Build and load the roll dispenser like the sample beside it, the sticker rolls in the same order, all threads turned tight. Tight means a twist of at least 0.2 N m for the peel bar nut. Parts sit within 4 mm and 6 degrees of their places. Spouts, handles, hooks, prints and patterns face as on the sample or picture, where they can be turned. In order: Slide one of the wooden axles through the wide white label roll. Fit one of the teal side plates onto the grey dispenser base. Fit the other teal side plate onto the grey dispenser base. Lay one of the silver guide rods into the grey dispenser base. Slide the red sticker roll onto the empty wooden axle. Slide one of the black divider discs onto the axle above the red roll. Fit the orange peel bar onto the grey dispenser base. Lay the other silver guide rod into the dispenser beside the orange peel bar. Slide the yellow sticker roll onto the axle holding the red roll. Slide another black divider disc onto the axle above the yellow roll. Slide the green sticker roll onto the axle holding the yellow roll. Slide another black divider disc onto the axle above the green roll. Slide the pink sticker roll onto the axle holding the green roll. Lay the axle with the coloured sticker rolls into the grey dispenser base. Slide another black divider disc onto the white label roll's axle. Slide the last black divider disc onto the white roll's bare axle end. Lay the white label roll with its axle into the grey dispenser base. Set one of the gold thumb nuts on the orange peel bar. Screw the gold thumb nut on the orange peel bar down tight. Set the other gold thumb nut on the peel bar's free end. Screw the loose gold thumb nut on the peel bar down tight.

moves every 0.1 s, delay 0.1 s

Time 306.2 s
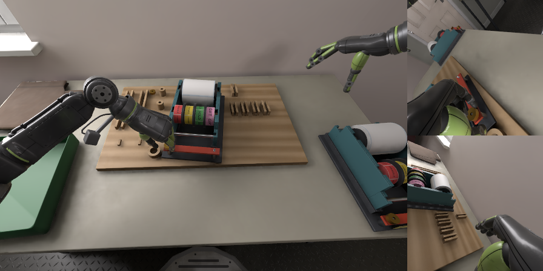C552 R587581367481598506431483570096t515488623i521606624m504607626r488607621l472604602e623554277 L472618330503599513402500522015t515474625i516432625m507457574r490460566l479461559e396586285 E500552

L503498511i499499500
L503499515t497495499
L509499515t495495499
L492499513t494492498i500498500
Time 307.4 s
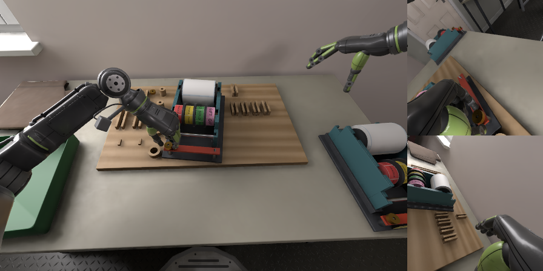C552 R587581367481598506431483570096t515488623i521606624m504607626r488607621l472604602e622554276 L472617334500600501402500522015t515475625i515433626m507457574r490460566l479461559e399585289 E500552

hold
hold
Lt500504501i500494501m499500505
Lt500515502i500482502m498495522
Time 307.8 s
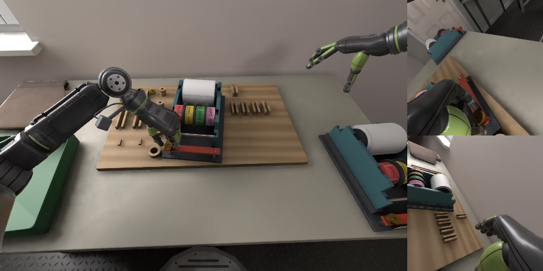C552 R587581367481598506431483570096t515488623i521606624m504607626r488607621l472604602e622554276 L473617333500600501403500522015t515475625i515432626m507457574r490460566l479461559e400585289 E500552

Lt500528500i503475501m498473543
Lt501530498i505470498m500451544
Lt500523496m501444527
Li503489497m501468509
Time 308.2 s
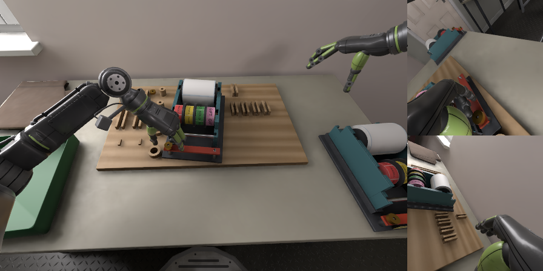C552 R587581367481598506431483570096t515488623i521606624m504607626r488607621l472604602e622554276 L473617333500600501402500522077t515504625i519401626m505422623r490460566l479461559e400585289 E500552

Li504496499m501481500
hold
hold
hold
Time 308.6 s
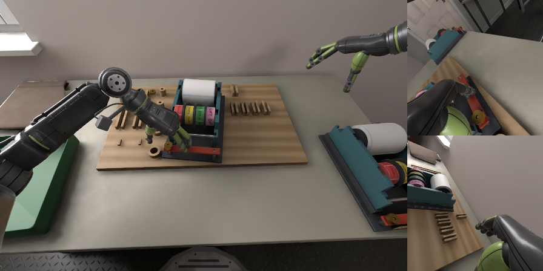C552 R587581367481598506431483570096t515488623i521606624m504607626r488607621l472604602e622554276 L473617333500600501402500522096t515512623i523395625m506394625r490460566l479461559e400585289 E500552

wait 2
Lt500487502i500507501m500508500
L499499500t500482502i500512501m500512500
Lt500483501i500513500m500512500
Lt500488500i500511500m500512500
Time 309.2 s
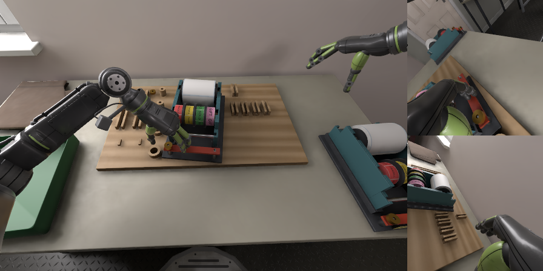C552 R587581367481598506431483570096t515488623i521606624m504607626r488607621l472604602e622554276 L473617334500600501402500522075t515496625i524406625m506404625r490460566l479461559e400585290 E500552

Lt500487500i500512500m500512500
Lt500485500i500513500m500512500
Lt500487500i500512500m500512500
Lt500491500i500512500m500512500
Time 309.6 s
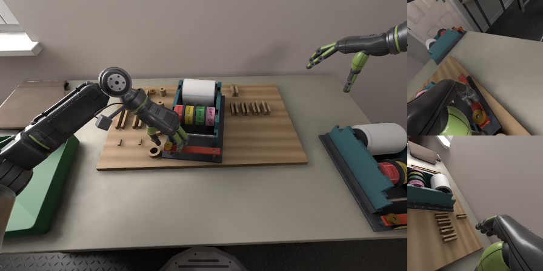C552 R587581367481598506431483570096t515488623i521606624m504607626r488607621l472604602e622554276 L473617334500600501402500522048t515482625i524420625m506417625r490460566l479461559e400585290 E500552

Lt500498500i500507500m500512500
Lt500498500i500505500m500505500
Lt500502500i500501500
Lt501495499i500504499m500501499
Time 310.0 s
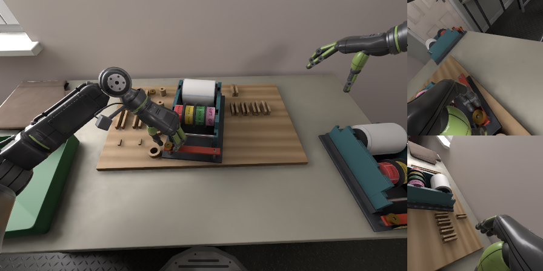C552 R587581367481598506431483570096t515488623i521606624m504607626r488607621l472604602e622554276 L473617334500600501402500522030t515475624i524431625m506429625r490460566l479461559e400585290 E500552

Lt501500500i500501500m500501500
Lt501494499i500503500m500503500r500500499l500500499
Lt501489498i499505499m500506499r500500497l500500497
Lt500498500i500501500m500501500r500500501l500501500
Lt499504501l500500501
Lt499506501i501497501r500500502
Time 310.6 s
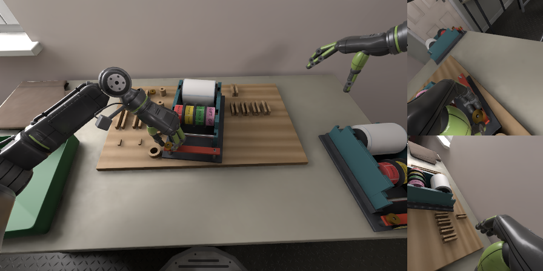C552 R587581367481598506431483570096t515488623i521606624m504607626r488607621l472604602e622554276 L473617334500600501402500522023t516471624i523434625m506433625r490460565l479461558e400585289 E500552

hold
Lt500501500i500499500
hold
L499499499500497500500
L499499499500483500500
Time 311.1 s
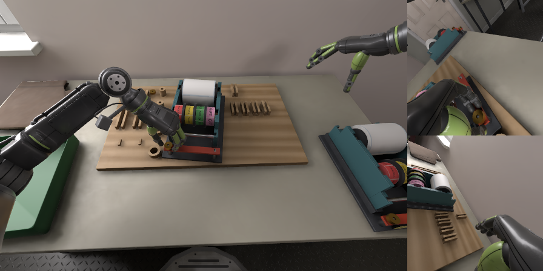C552 R587581367481598506431483570096t515488623i521606624m504607626r488607621l472604602e622554276 L473617334500600501402500522029t515475624i524431625m506431625r490460566l478461559e399585289 E500552

L499499499500470500500
L499498499500477499500
L499498499500491499500
hold
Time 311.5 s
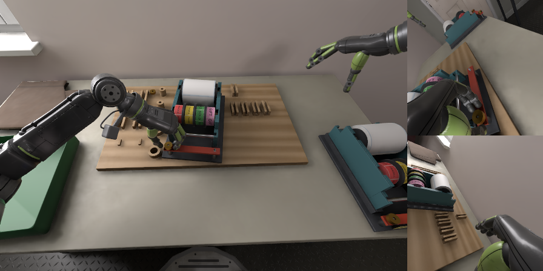C552 R587581367481598506431483570096t515488623i521606624m504607626r488607621l472604602e622554277 L473617334500600501400500492029t515475624i524431625m506431625r490460566l478461559e395586285 E500552

L500500499
Lt500495500i500505500m500504500
hold
L499500499499500501500t500495500i500505500m500504500
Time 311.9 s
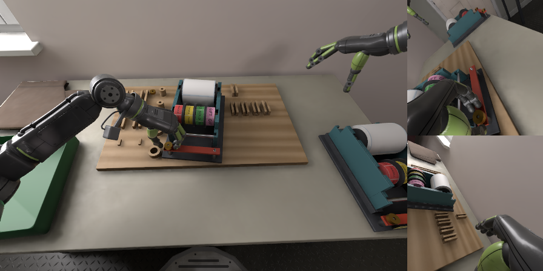C552 R587581367481598505431483570096t515488623i521606624m504607626r488607621l472604602e622554276 L473617334500600501400500491025t515473624i524434625m506433625r490460566l478461559e395586285 E500552

Lt500500499i500505500m500504500
L500500500500500500500t500501500i500505500m500504500
Lt500499500i500501500m500499500
Lt501490498i499503499m500502499r500500499
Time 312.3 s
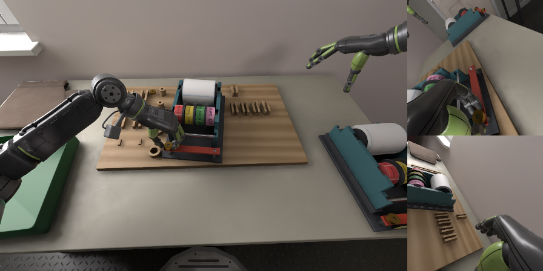C552 R587581367481598506431483570096t515488623i521606624m504607626r488607621l472604602e622554277 L473617334499600500400499491020t515473624i524438626m506437625r490460566l478461559e396586285 E500552

L498499499t502481495i499506498m500506498r500500497l501500497
Lt502477492i498510496m500509496
Lt502479493r500500497
Lt501479493i498512496m500510496r500500497l501500498
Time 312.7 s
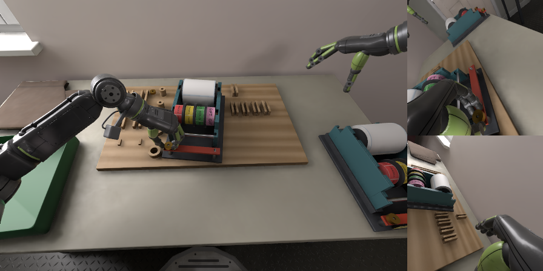C552 R587581367481598506431483570096t515488623i521606624m504607626r488607621l472604602e622554277 L473618334499600500400499491017t516470624i524437626m506437625r490460564l479461557e396586285 E500552

Ll501499498
L500499499500504500500m499509497r500500497l500500498
L499499499500521500500r500500497l500500498
L499499500500540500500
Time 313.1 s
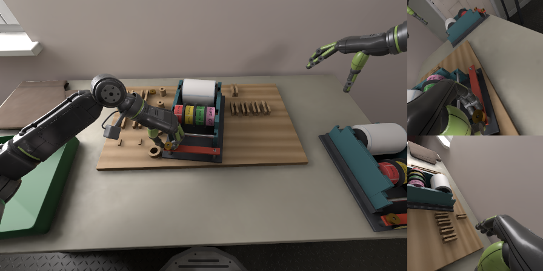C552 R587581367481598506431483570096t515488623i521606624m504607626r488607621l472604602e622554277 L473618334499600500400499497017t516470624i524438625m506438625r490460560l479460554e397586287 E500552

L500499500500549500500m500509496r500499497l500499498
L500499500500551500500
L500499499500551500500e534484529
L500498498500547500500t497480493m500507497r500499499l500499499e529474527
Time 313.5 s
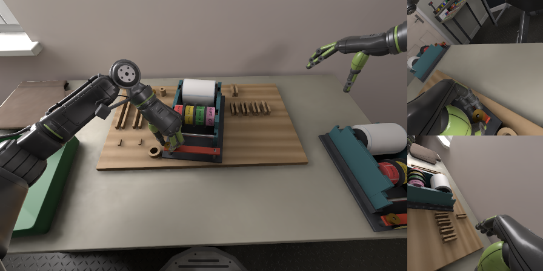C552 R587581367481598505431483570096t515488623i521606624m504607626r488607621l472604602e622554276 L473618334500600500423500563016t518469624i524438625m505439624r490459557l478459552e411581299 E500552

L499498498500529500500
L499498499500511500500
Lt496480493r499499499
hold
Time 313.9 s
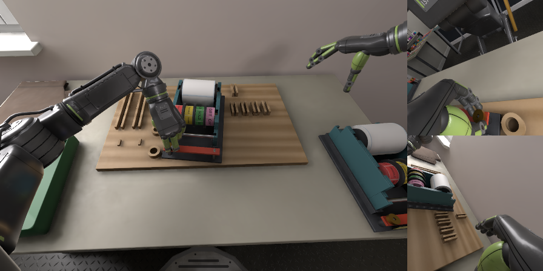C552 R586581367481598506431483570096t515488623i521606624m504607626r488607621l472604602e622554276 L473617334499600500450500586015t518469624i524437626m505440624r490459557l478459551e415577303 E500552

Lt496485495i499509497m501505498
Lt499495498i500503499m500502499r501500500
Lt500501500i500499500m500499500
Lt500503500i500497500m500497500
Lt499505500i499495500m500495500
hold
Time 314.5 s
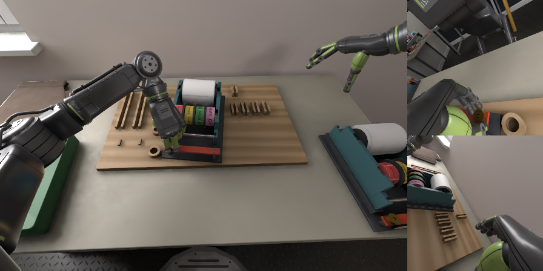C552 R587581367481598506431483570096t515488623i521606624m504607626r488607621l472604602e622554276 L473617334499600500450500586022t519473624i524434626m505436624r491458556l478458551e415576303 E500552

L499500499501497500500t499502500i500497500m500497500r500501501l500500501
L499500499501484500500t498500500m500497500r499500504l501502503e487501494
L499500499500470499500m501498501r499501504l501502505
L498499499500463499500t498500500m501498501r500501507l500501504
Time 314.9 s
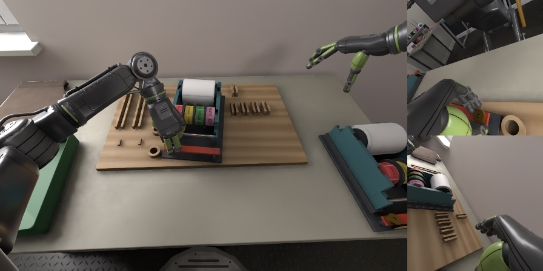C552 R586581367481598505431483570096t515488623i521606624m504607626r488607621l472604602e622554276 L473617334499600500431499573028t517475624i524431626m505432625r490459560l479460554e409577300 E500552

L498499499500461500500r500501505l500501502
L499499499500461500500r500500504l500500502
L500499499500464499500r500500502e474501480
L500499499500477499500t499500500l500500502
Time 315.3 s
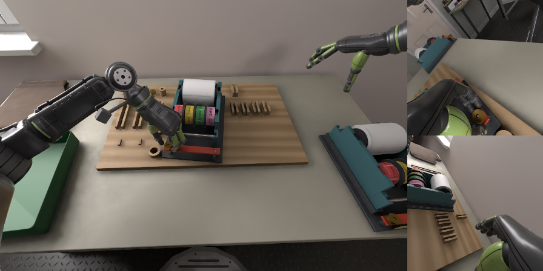C552 R587581367481598506431483570096t515488623i521606624m504607626r488607621l472604602e622554276 L473617334499600500403499524028t516475624i524431626m506432625r490460565l478461557e398579291 E500552

Lr500500501
Ll500500502
Ll501500501
Lt500496500i500506500m500505500
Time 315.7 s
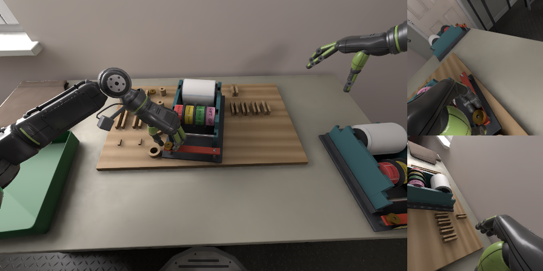C552 R587581367481598505431483570096t515488623i521606624m504607626r488607621l472604602e622554276 L473617334500600500401500517028t515475624i524431626m506432625r490460566l478461559e397579290 E500552

L498498498501500500500
Lt500496500i500506500m500505500
Lt500496500i500506500m500505500
Lt500497499i499503499m500502499
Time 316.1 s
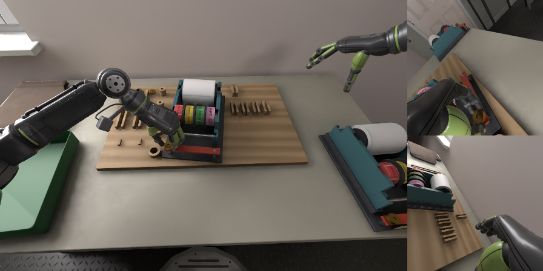C552 R587581367481598506431483570096t515488623i521606624m504607626r488607621l472604602e622554276 L473617334500600501401499517020t515472624i524436626m506436626r490460566l479461559e396579290 E500552

Lt501488496i498507497m500506497r500500498l500500498
Lt502478493i498511496m500510495r500500497
Lt503476492i498513496m499511495l501500497
Lt503476492i498513496m499512495r500500497
Lr500500497l501499498
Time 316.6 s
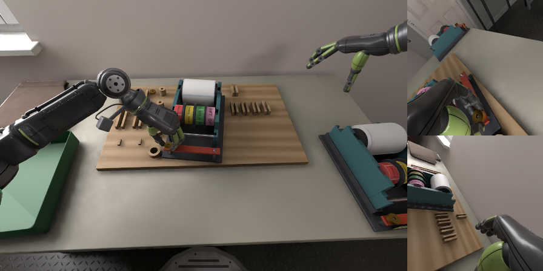C552 R587581367481598506431483570096t515488623i521606624m504607626r488607621l472604602e622554276 L473617334500600501401499517016t514469624i524438626m506438625r490460563l479461556e396579290 E500552

Li498513495r500500497l500500498
Lt503484495i498510497m500508497r500500497l500500498
Lr500500497l500500498
Li498509497l500499498
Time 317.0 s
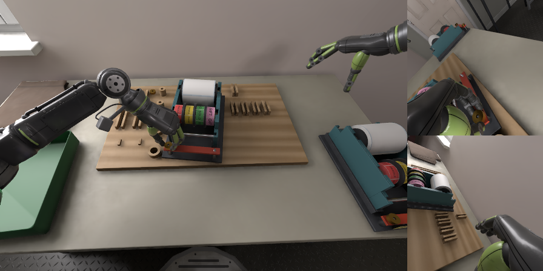C552 R587581367481598506431483570096t515488623i521606624m504607626r488607621l472604602e622554276 L473617334499600501401499517017t514470624i524438626m506438625r491460559l479460554e396579290 E500552

L499499500500503500500r500499498l500499498
L499499500500518500500
L499499499500534500500
L499499499500542500500t502483494i498511496r499499499l500499499
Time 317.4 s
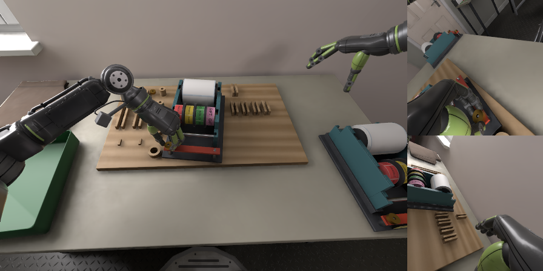C552 R587581367481598506431483570096t515488623i521606624m504607626r488607621l472604602e622554277 L473617334500600501406499535016t516469624i524438626m506438625r491459558l479459552e398579292 E500552

L499499499500543500500t500481494i498512496m500508497
L499499499500544501500t497479492i498514495m500508496r499499499
L499499498500541501500t495478492i498515495m500508496r500499499e529481521
L498498498500526500500t494478492
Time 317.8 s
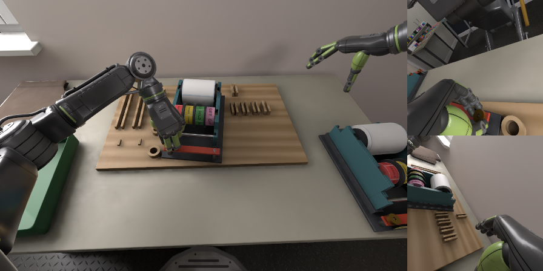C552 R586581367481598505431483570096t515488623i521606624m504607626r488607621l472604602e622554276 L473617334500600500446499584015t522469624i524437626m505441624r490458557l478458551e412577301 E500552

L498498499500508500500t492478492m501507497r500499499
L498498498500492500500t491479492
L498498498501483500500
L498499498500487500500t490479491
